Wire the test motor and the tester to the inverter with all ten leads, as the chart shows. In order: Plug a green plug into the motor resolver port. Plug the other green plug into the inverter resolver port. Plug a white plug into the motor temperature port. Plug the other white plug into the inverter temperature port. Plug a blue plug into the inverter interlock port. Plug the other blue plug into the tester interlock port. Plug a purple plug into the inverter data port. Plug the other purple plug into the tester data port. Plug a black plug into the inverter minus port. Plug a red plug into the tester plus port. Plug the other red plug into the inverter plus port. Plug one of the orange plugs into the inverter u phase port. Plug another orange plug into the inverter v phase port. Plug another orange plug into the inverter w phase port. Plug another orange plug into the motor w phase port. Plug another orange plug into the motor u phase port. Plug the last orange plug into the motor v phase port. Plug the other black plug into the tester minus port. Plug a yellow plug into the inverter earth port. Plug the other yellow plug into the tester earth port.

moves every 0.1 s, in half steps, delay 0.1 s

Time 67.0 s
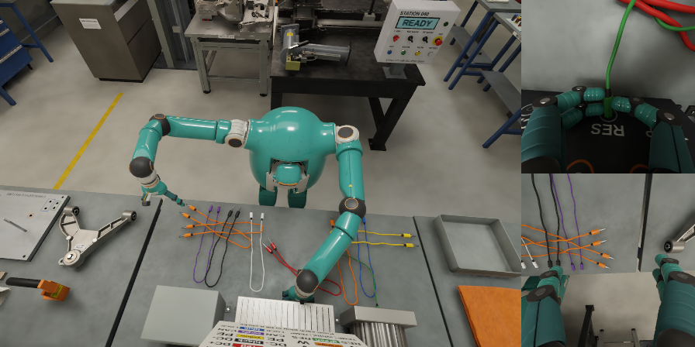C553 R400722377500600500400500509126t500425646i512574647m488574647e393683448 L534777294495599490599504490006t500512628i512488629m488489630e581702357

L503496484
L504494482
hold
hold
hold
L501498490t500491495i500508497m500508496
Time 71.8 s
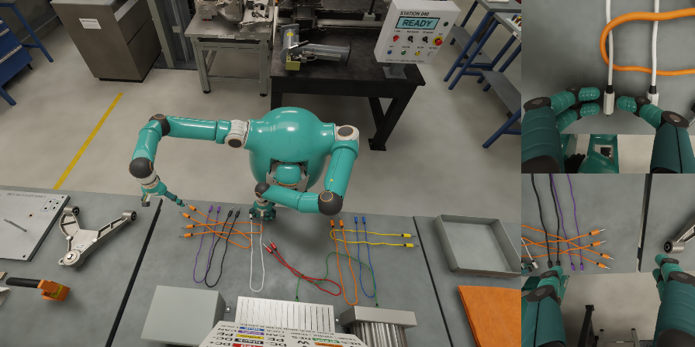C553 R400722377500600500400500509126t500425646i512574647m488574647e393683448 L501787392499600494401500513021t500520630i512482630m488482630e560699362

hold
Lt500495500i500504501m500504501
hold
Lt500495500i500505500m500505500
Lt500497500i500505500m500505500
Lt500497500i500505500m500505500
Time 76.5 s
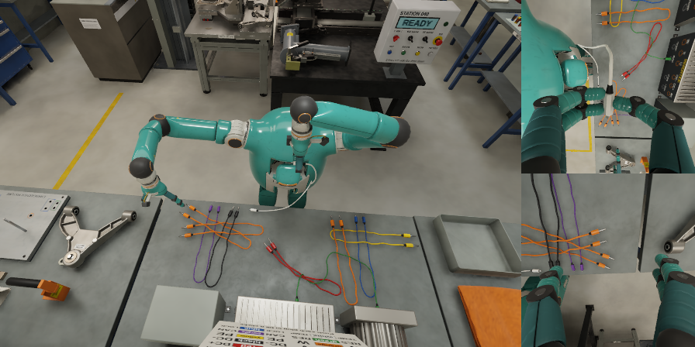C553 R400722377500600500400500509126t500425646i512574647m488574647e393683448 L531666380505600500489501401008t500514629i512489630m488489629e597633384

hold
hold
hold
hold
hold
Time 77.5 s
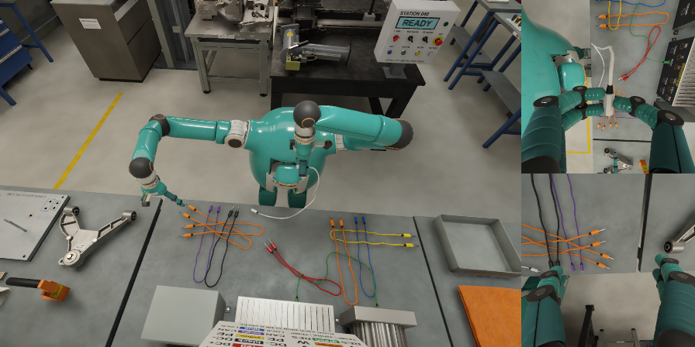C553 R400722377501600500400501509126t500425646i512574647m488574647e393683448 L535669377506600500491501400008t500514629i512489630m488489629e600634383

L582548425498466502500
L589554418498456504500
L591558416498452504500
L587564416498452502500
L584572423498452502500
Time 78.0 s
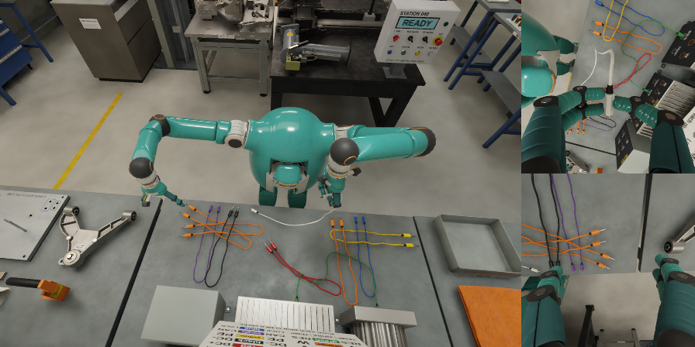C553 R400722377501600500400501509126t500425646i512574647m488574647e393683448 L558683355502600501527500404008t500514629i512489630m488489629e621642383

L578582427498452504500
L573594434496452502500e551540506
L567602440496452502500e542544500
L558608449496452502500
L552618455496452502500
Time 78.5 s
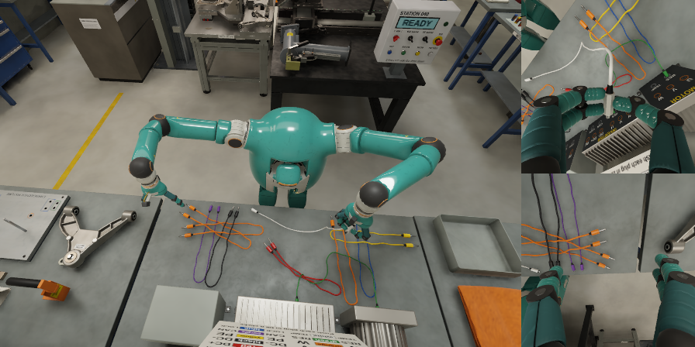C553 R400722377501600500400501509126t500425646i512574647m488574647e393683448 L578708337499600500567500426008t500514629i512489630m488489629e635654383

L547620460496452502500
L545622462496452502500
L543622460496452500500
L541622458496452500500
L536620451494454501500e494544476
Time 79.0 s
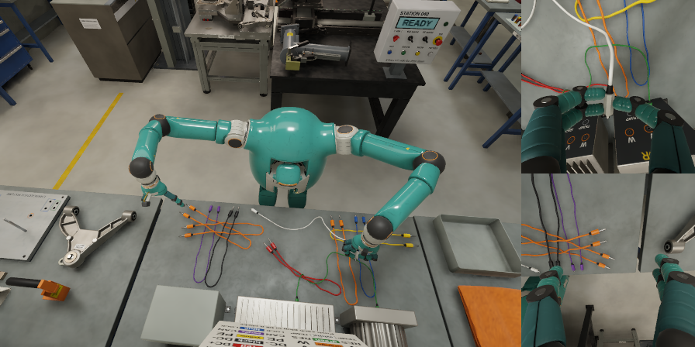C553 R400722377501600500400500509126t500425646i512574647m488574647e393683448 L590742326499600497593500463008t500514629i512489630m488489629e641667381

L531618443494458501500e481544467
L520608426496470500500
L509598413498484500500
L498574404498494500500t500493497i500507495m500506497
L490552409
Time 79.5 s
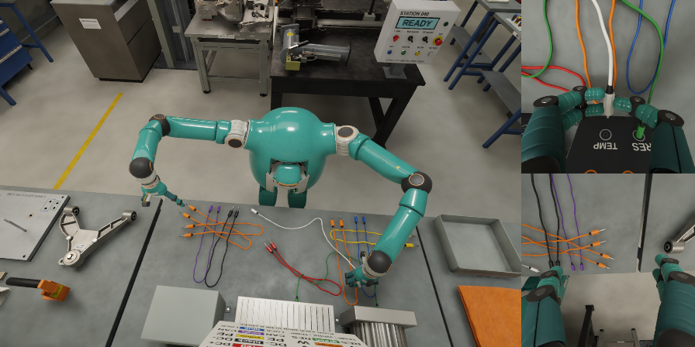C553 R400722377500600500400500509126t500425646i512574647m488574647e393683448 L597771307500600494600499490008t500514629i512489630m488489629e634682370

L490526431
L492508455
L496498474
L497500490
L498500496498500500500
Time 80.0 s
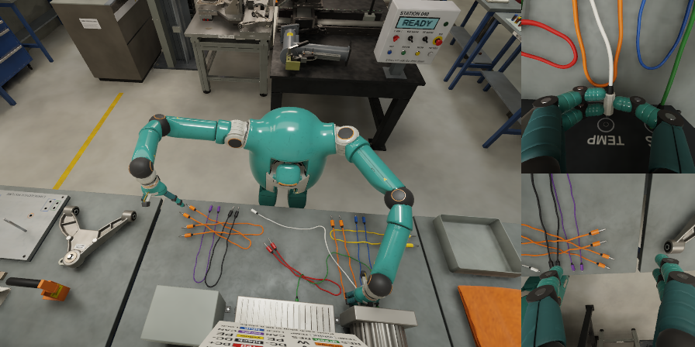C553 R400722377500600500400500509126t500425646i512574647m488574647e393683448 L595776293500600494600499491008t500514629i512489629m488489629e621693362

hold
L500498500
hold
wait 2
L498498496500498500500
L495498490500496500500
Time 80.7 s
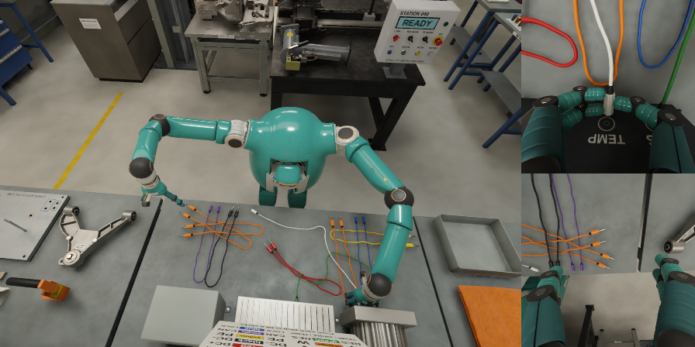C553 R400722377500600500400500509126t500425646i512574647m488574647e393683448 L595776293500600493600499491008t500514629i512489629m488489629e621693362

L495498488
L497500488
L499500488
L499500486
L499500488
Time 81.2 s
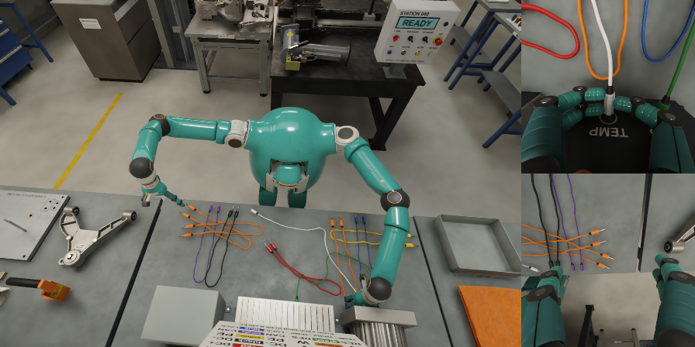C553 R400722377500600500400500509126t500425646i512574647m488574647e393683448 L594776290500600493600499492008t500514629i512489629m488489629e618694361

L499500488i500506497
L499498490
hold
hold
L500500498t500494497i500505498m500504498
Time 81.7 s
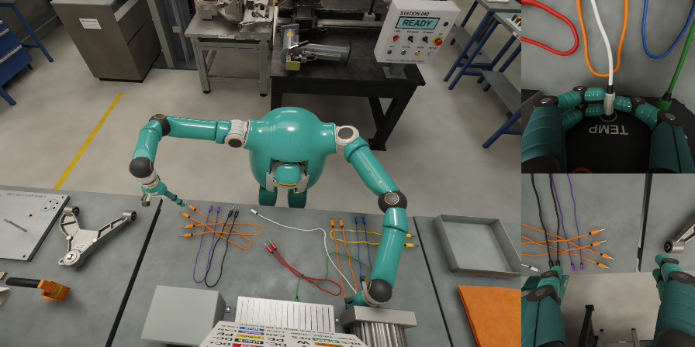C553 R400722377500600500400500509126t500425646i512574647m488574647e393683448 L594776289500600493600499492008t500514629i512489629m488489629e616696360

L500500500t500498499i500502499m500502499
L500498502t500501500i500499500m500499500
Lt500502500i500498500m500498500
L503498506496502500500t500503500i500497500m500497500
L505498510494504501500t500503500i500497500m500496500
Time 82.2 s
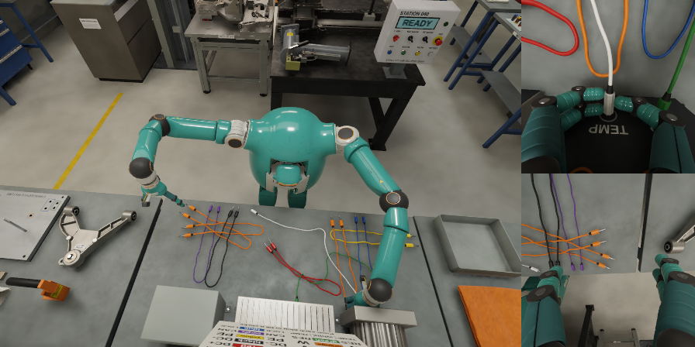C553 R400722377501600500400500509126t500425646i512574647m488574647e393683448 L594776289500600493600499492012t500516630i512487630m488487630e617695360

L505498508494504501500m500497500
L500500504
Li500498500m500499500
Li500498500m500499501
Lt500494500i500504501m500503501
L500502500m500504501
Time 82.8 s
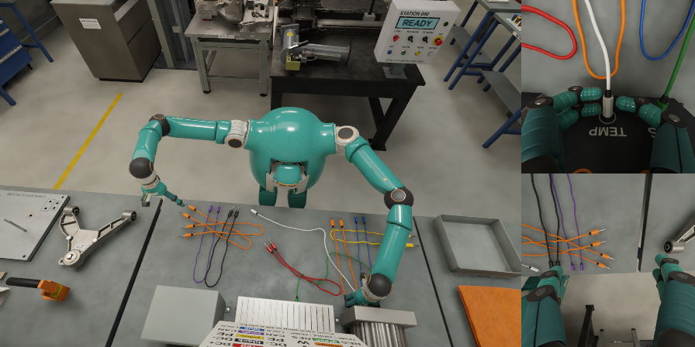C553 R400722377501600500400500509126t500425646i512574647m488574647e393683448 L595776290500599489599499490018t500519630i512484630m488484630e621693362

L500504500m500505500
Lt500496500i500505500m500505500
Lt500498498i500503498m500502499
Lt500491493i500508494m500508495
Lt500485488i500513491m500513491
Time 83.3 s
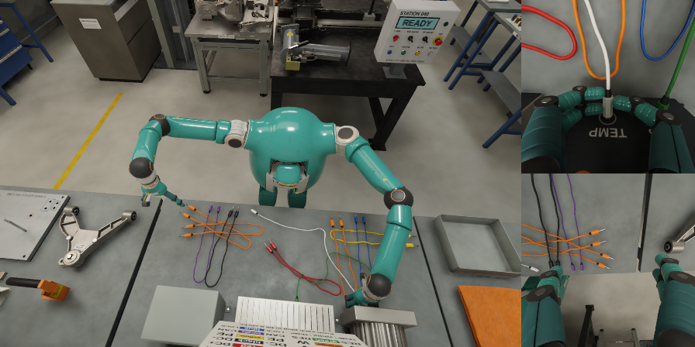C553 R400722377501600500400500509126t500425646i512574647m488574647e393683448 L595776290500599489599499490009t500514630i512488631m488487631e620693362

L502498498t500484488i500514491m500514491
L502496496t500484489i500514492m500515492
L499496492
L499496486
L498498480t500484490i500514493
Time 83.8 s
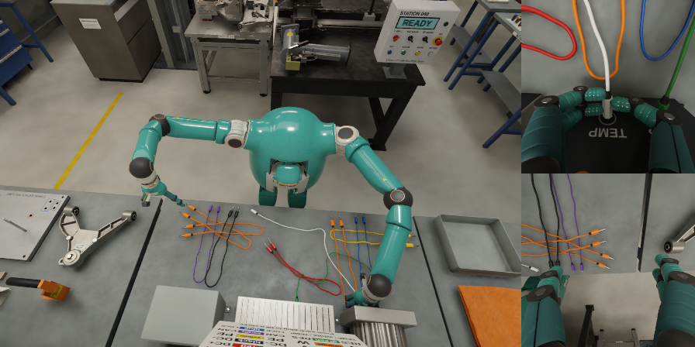C553 R400722377500600500400500509126t500425646i512574647m488574647e393683448 L595776290500599490599499490005t500511627i512490629m488488630e620694362

L500498476
hold
hold
hold
L499498492
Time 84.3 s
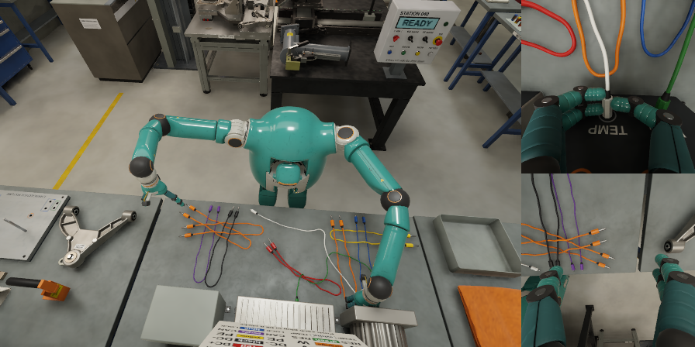C553 R400722377500600500400500509126t500425646i512574647m488574647e393683448 L595776289500599490599499490005t500511628i512490629m488488630e618695361

L500500500500500500500t500490493i500510495m500510494
L500500500t500500499i500500499m500501498
L500498502t500507502i500493501m500494500
L501486508t500508502i500491501m500493501
L500470518t500508502i500491501m500494501
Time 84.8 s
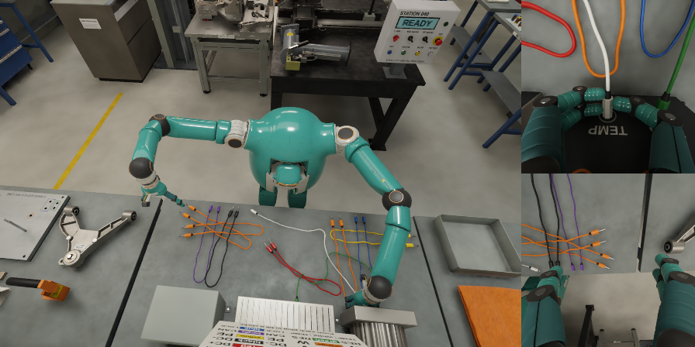C553 R400722377501600500400500509126t500425646i512574647m488574647e393683448 L595776289500599490599499490010t500514628i512488629m488486630e619694361

L493448539t500503501i500496501m500497501
L481436562m500499500
L457444582502508500500t500499500i500501500
L430462596502518500500
L412480598504536500500e507462513
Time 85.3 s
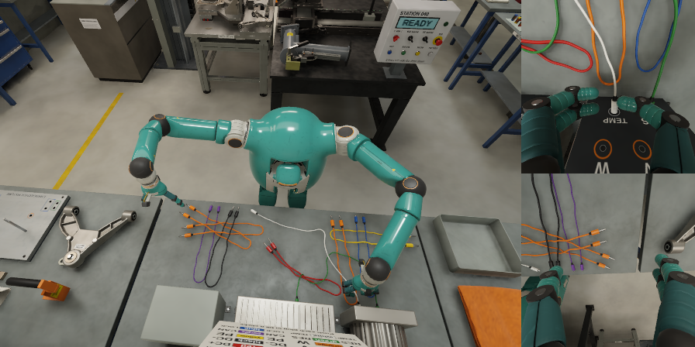C553 R400722377501600500400501509126t500425646i512574647m488574647e393683448 L590763302500599490599499487022t500520630i512481631m488481631e629681367

L406494596504552500500e490476501
L402504595504562500500e479488492
L400506593504566500500e471494486
L402506593504566500500e460496481
L402504593504564500500e450496478
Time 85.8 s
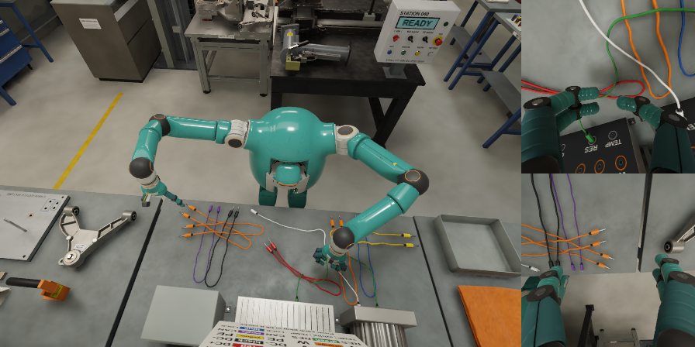C553 R400722377500600500400500509126t500425646i512574647m488574647e393682448 L564761328497600493582499443021t500520630i512481631m488481631e626675367

L402504593504564500500e440500475
L402504593504564498500e430500474
L404504593502564498500e418502475
L402506593502564498500e408504480
L402504593502564498500e398506485
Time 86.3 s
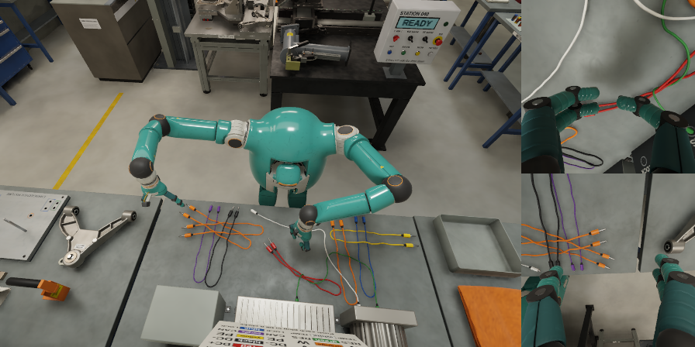C553 R400722377500600500400500509126t500425646i512574647m488574647e393683448 L537763353496600498535499406021t500520630i512481631m488481631e608675361

L400504593502564500500e393508491
L402510593502564498500
L402508593500564498500
L408520594500562498500
L414532592500558500500
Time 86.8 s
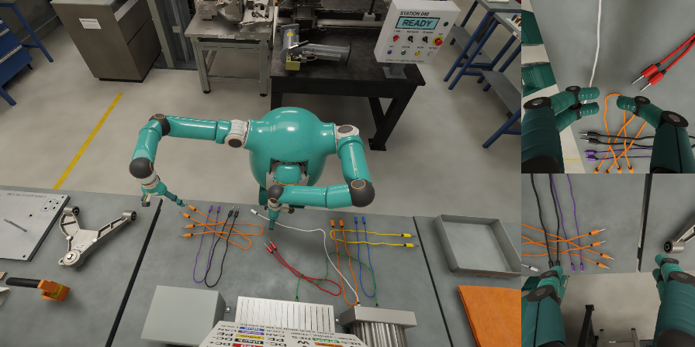C553 R400722377500600500400500509126t500425646i512574647m488574647e393682448 L510764379498600500474500403021t500520630i512481631m488481631e577678359

L427546583500540500500
L444554569500520500500
L466548547500508502500
L482532528
L493516513
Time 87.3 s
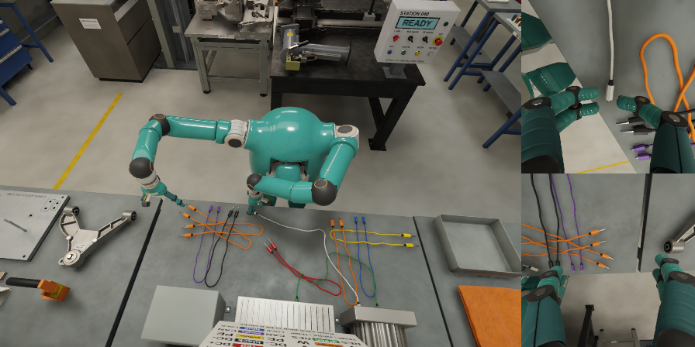C553 R400722377500600500400500509126t500425646i512574647m488574647e393682448 L492776399499600501445500416021t500520630i512481631m488481631e552687366

hold
hold
L500500500
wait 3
L496512494500504500500
L493526491500506500500
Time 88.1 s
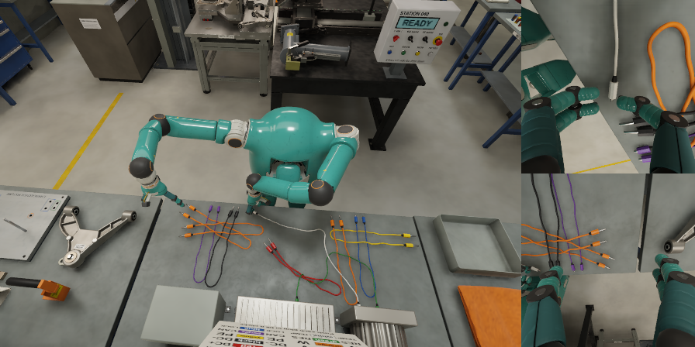C553 R400722377500600500400500509126t500425646i512574647m488574647e393682448 L491778401498600501445500416021t500520630i512481631m488481631e551689367

L493534491
L495536492500504500500
L498530498
L500522500
L500512500
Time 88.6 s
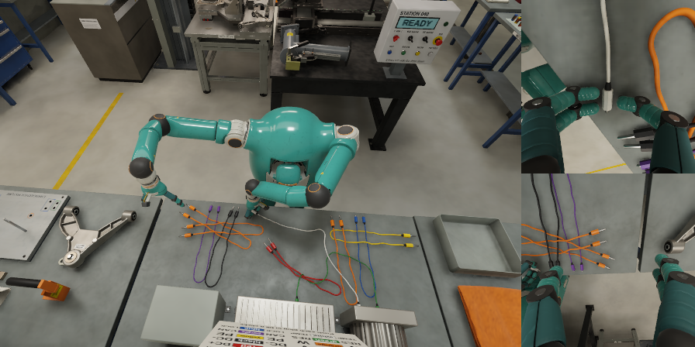C553 R400722377500600500400500509126t500425646i512574647m488574647e393682448 L490786399499600501442500419021t500520630i512481631m488481631e549695367

hold
L500502500
hold
Lt500497500i500504500m500504500
Lt500496500i500505500m500505500
Lm500505500
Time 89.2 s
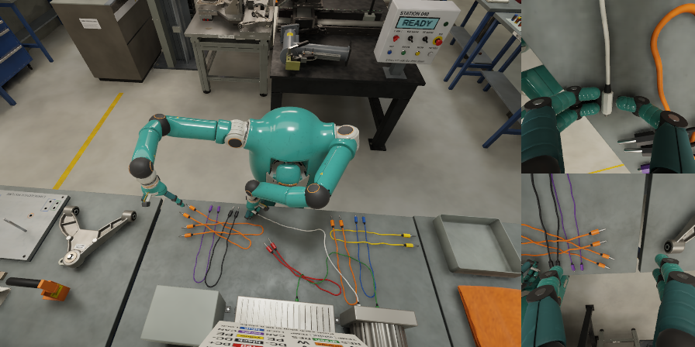C553 R400722377500600500400500509126t500425646i512574647m488574647e393682448 L490788399499600501442500419018t500518629i512483630m488483631e549695367

Lt500497500i500505500m500505500
Lt500497500i500504500m500505500
Lt500500501i500504500m500505500
Lt500500499i500501500m500501500
Lt500497497i500503498m500502498
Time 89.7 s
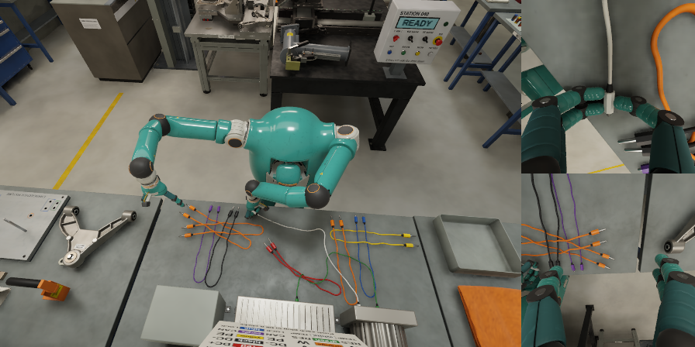C553 R400722377500600500400500509126t500425646i512574647m488574647e393682448 L490788399499600501442500419010t500515630i512488631m488489631e549695367

Lt500493496i500505497m500505497
Lt500492496m500505497
L500502500t500492496i500506497m500506497
Li500507497m500507497
hold
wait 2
